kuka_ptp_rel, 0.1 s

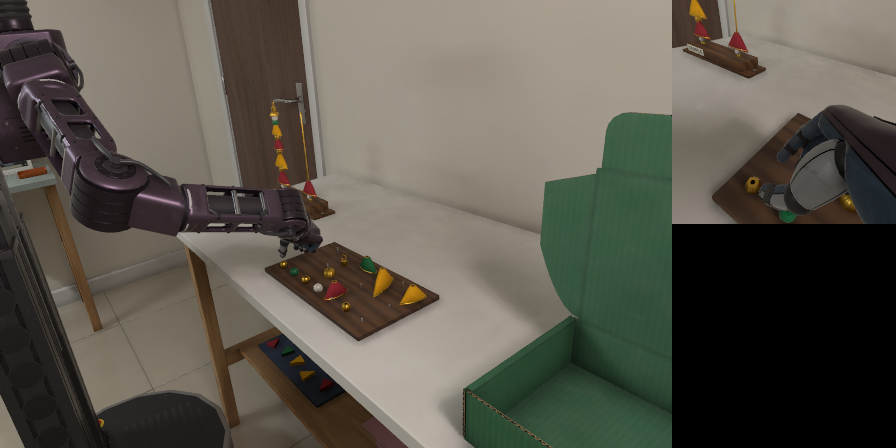R joints 10 62 -28 83 114 -50 -29, 418 -289 57, -21 54 -82, 93 36 0, 14, tips 13 21 105, 13 59 106, 6 37 63, -8 34 56, -18 33 50. Torso joints 711. Base. Camera 110 -1112 458, 42 83 -38, 87 -48 -9

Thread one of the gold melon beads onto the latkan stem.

PTP_REL {A1 -0.24, A2 -0.21, A3 -0.07, A4 0.13, A5 -0.19, A6 0.33, A7 -0.01}
GRIP(13.9)
